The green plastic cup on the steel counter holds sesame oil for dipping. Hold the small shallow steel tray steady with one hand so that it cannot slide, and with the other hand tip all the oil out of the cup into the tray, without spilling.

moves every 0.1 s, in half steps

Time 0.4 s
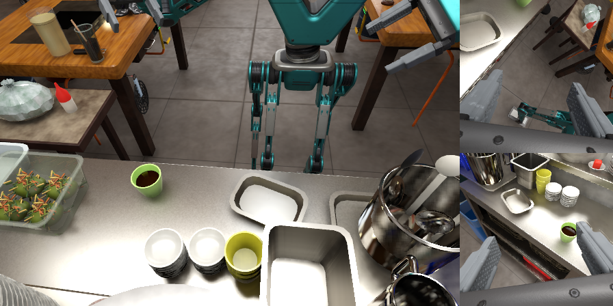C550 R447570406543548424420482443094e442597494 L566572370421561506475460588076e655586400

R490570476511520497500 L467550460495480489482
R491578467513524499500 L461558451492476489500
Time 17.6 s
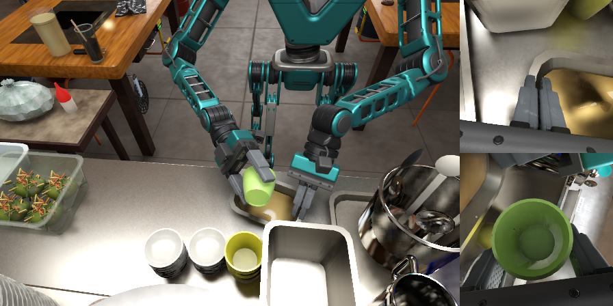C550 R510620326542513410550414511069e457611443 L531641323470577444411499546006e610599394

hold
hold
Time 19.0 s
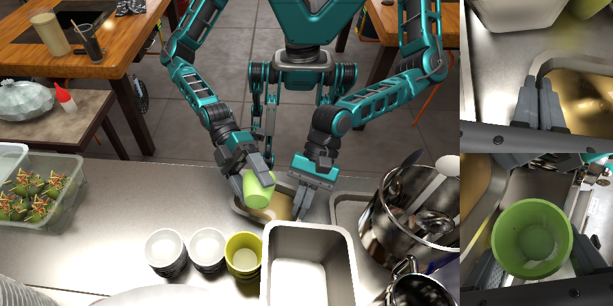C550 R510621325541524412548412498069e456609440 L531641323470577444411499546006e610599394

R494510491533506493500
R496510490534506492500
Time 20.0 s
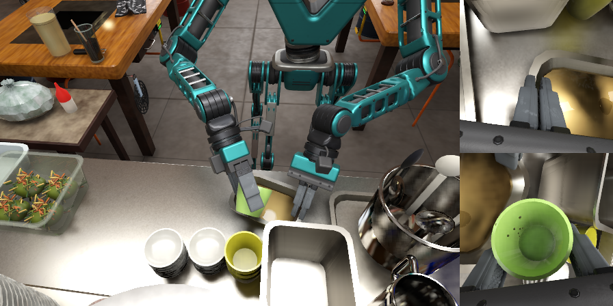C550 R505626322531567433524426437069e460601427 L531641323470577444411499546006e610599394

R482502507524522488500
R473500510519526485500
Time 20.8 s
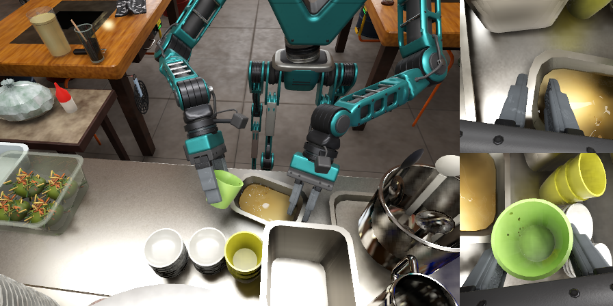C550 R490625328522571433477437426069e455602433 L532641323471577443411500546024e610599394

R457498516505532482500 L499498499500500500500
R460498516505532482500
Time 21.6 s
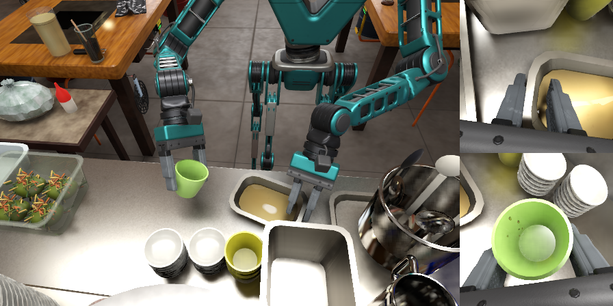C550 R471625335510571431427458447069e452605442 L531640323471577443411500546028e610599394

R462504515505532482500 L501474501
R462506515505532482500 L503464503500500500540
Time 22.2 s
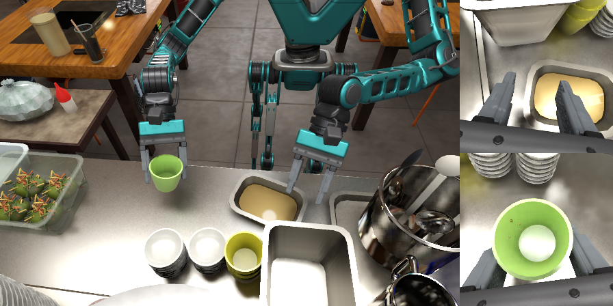C550 R459627340502574433406478473069e451607447 L533625326470577443411500546051e613594391

R459514518505532482500 L507452513
R459518518505532482500 L505466511
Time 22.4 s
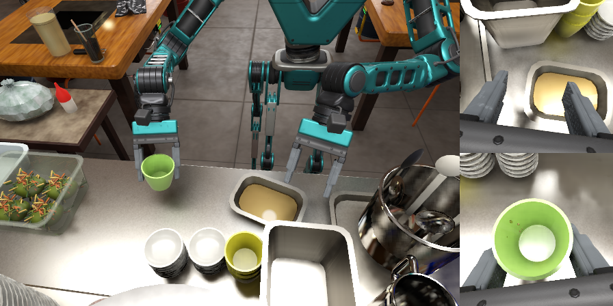C550 R453628343498575434402487487069e450607449 L534618328470577443411500546070e614593391

R460524516505532482500 L503482506
R463532516505530482500
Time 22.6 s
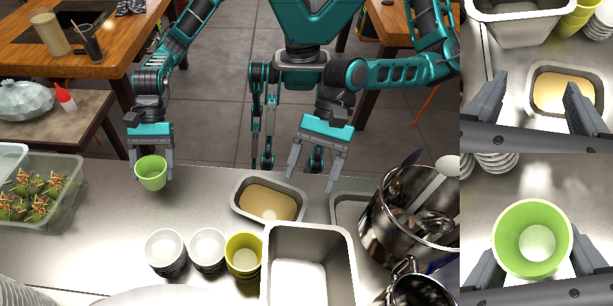C550 R449631345496577436400494500069e451608451 L534617328470577443411500546070e615592390

R470536512503522486500
R480540508503514492500
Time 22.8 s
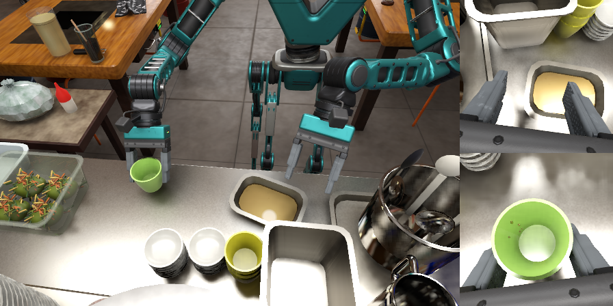C550 R446636346495578437400499507069e451609452 L534617328471577443411500546070e615592390

R489534505e511514506
R494526503
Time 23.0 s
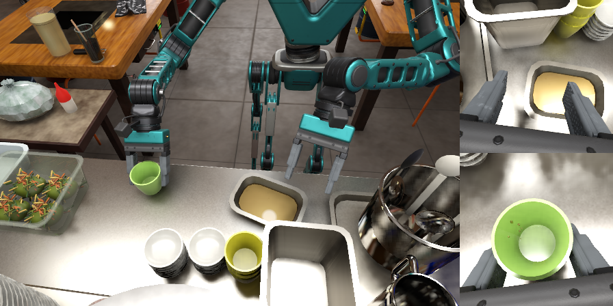C550 R445639346495578438400500508069e452611452 L534617328471577443411500546070e615592390

R499520501
R500512500
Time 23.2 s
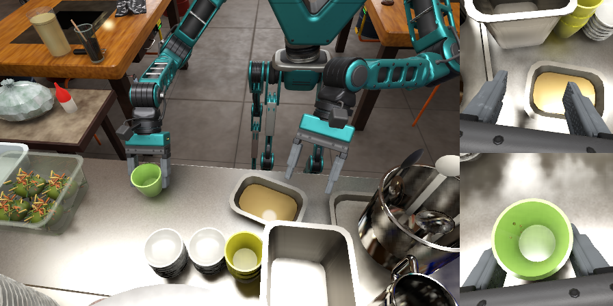C550 R444641346495578438400500508069e453612453 L534617328471577443411500546070e615592390

R500506500
hold
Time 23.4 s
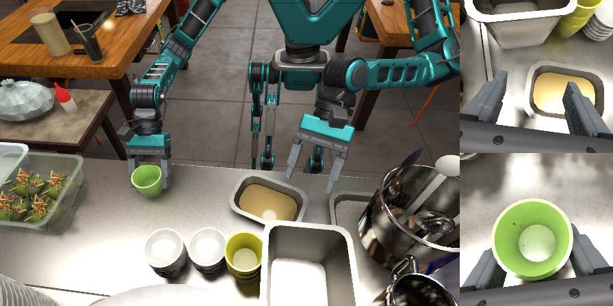C550 R444642346495578438400500508069e453612453 L534617328471577443411500546070e615592390

hold
hold
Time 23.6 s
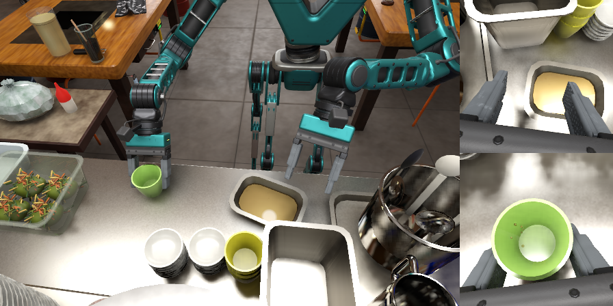C550 R444642346495578438400500508069e453612453 L534617328471577443411500546070e615592390

R500500500500500500525
hold
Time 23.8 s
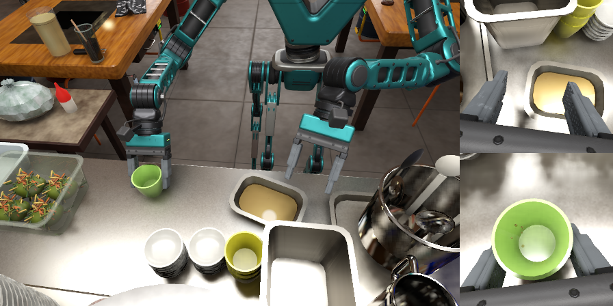C550 R444642346495578438400500508070e453612453 L534617328471577443411500546070e615592390

hold
hold
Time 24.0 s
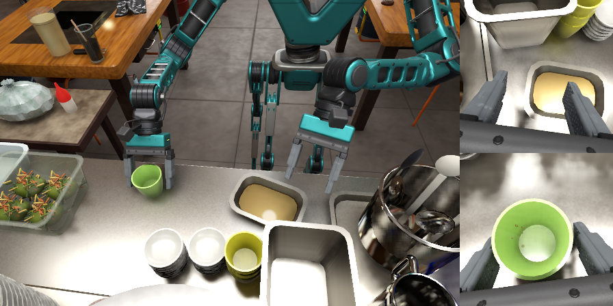C550 R444642346495578438400500508088e453612453 L534617328471577443411500546070e615592390

hold
hold
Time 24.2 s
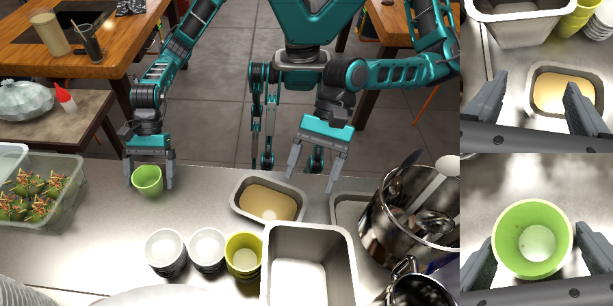C550 R444642346495578438400500508094e453612453 L534617328471577443411500546070e615592390

R500498503
R500490508
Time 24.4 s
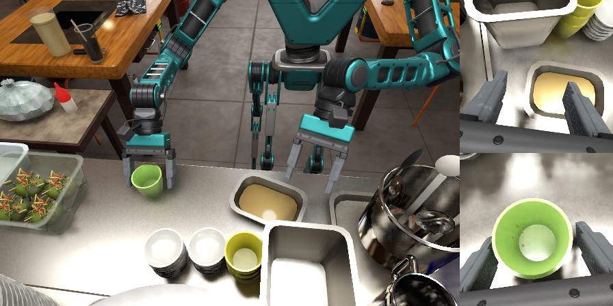C550 R444641347495578438400500508094e453612453 L534617328471577443411500546070e615592390

R501482516
R502468528
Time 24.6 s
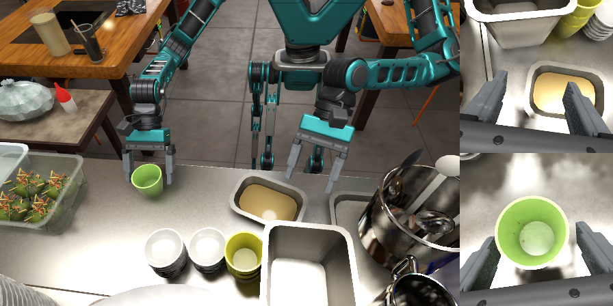C550 R444639348495578438400500508094e452611455 L534617328471577443411500546070e615592390

R504456541
R505446554
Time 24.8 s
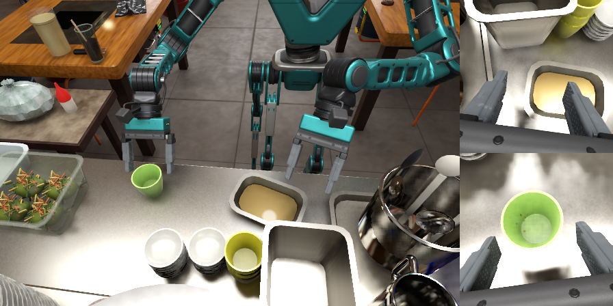C550 R445633354494578437400500508094e450610458 L534617328471577443411500546070e615592390

R508444562
R506446564
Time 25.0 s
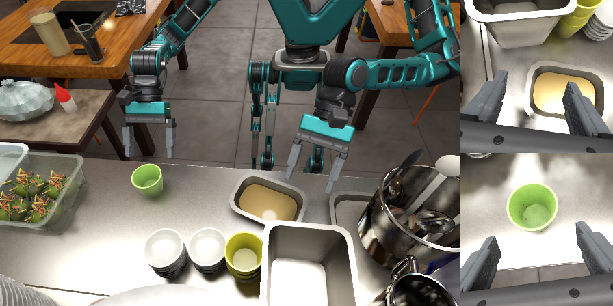C550 R446627361494578437400500508094e447608464 L534617328470577443411500546070e615592390

R505452559
R505462551e490490538
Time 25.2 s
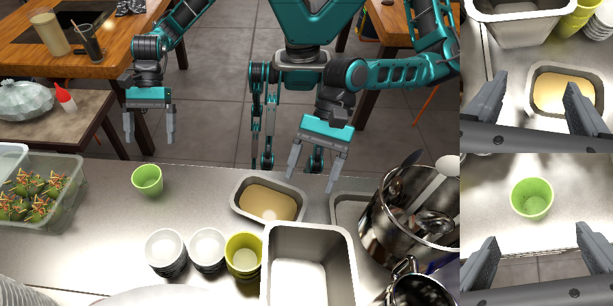C550 R446622368494578437400500508094e444606469 L534617328470577443411500546070e615592390

R505474537
R501486518
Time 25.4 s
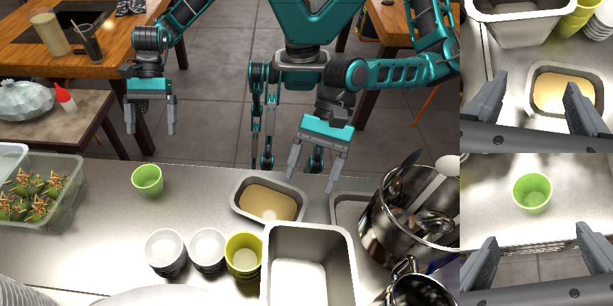C550 R447619371494578437400500508094e444606473 L534617328470577443411500546070e615592390

R500496506
hold
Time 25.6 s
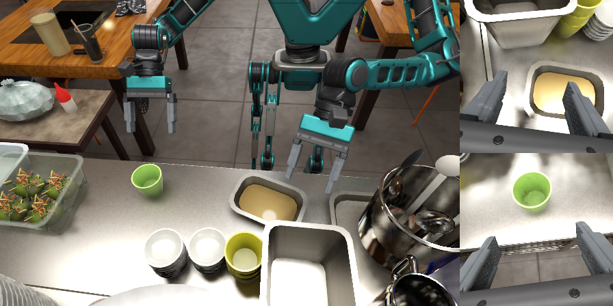C550 R447619371495578438400500508094e444605473 L534617328471577443411500546070e615592390

hold
hold
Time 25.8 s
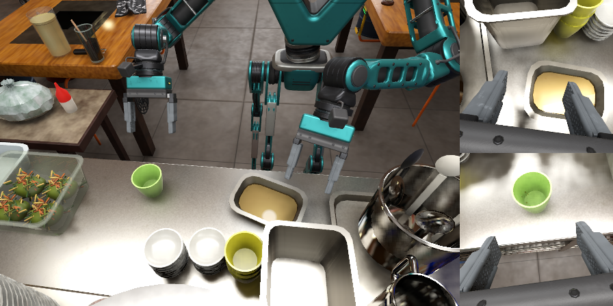C550 R447619371495578438400500508094e444605473 L534617328471577443411500546070e615592390

hold
hold
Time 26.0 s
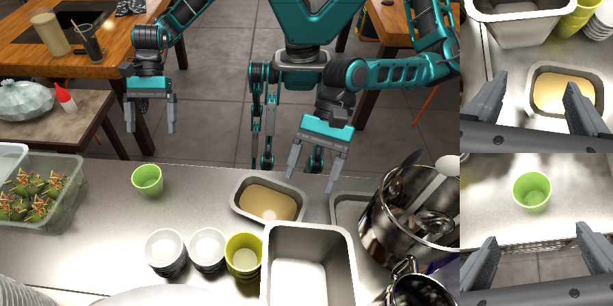C550 R447619371495578438400500508094e444605473 L534617328471577443411500546070e615592390

hold
hold
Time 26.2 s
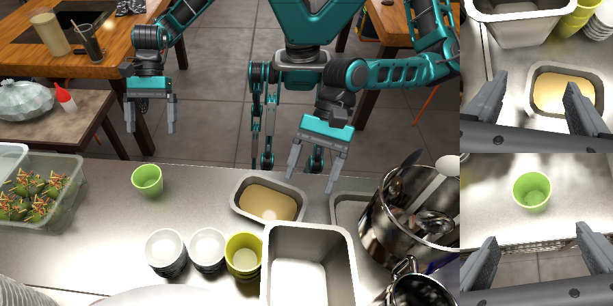C550 R447619371495578438400500508094e444605473 L534617328471577443411500546070e615592390

hold
hold
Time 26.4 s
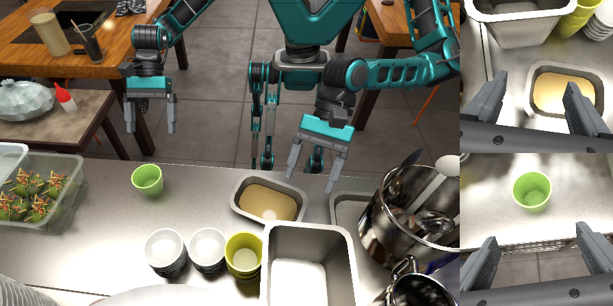C550 R447619371495578438400500508094e444605473 L534617328471577443411500546070e615592390

hold
hold
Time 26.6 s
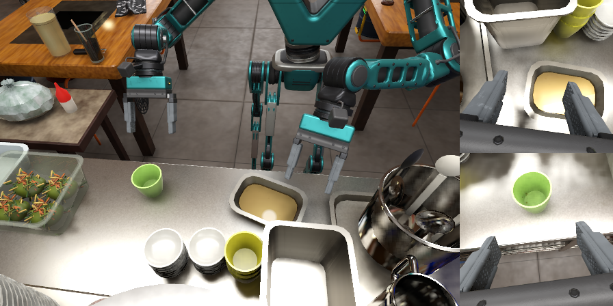C550 R447619371495578438400500508094e444605473 L534617328471577443411500546070e615592390

hold
hold
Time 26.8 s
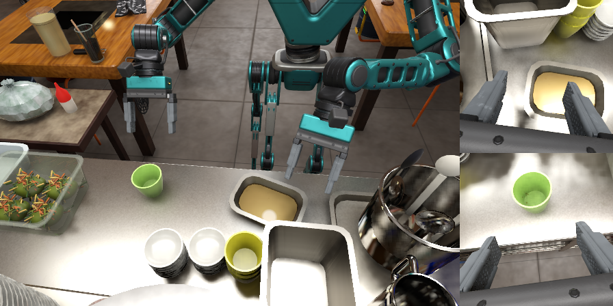C550 R447619371495578438400500508094e444605473 L534617328471577443411500546070e615592390

done
